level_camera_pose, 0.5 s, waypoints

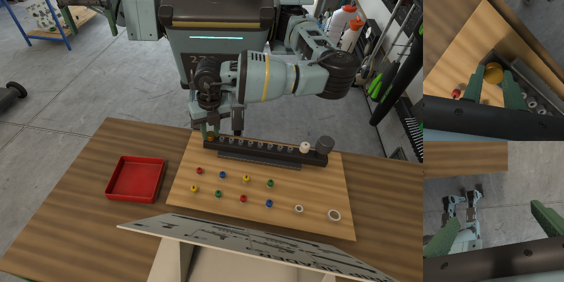R -344 305 714, 0 100 0, -100 0 7, 110. L -9 549 530, 1 100 0, 95 0 30, 28. Base. Camera 629, -1 74 67, 100 1 0
R414576429500600500400500507110 L498637382501600500595500530028 B500500500

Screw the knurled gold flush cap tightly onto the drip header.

L497637383500600500596500470042
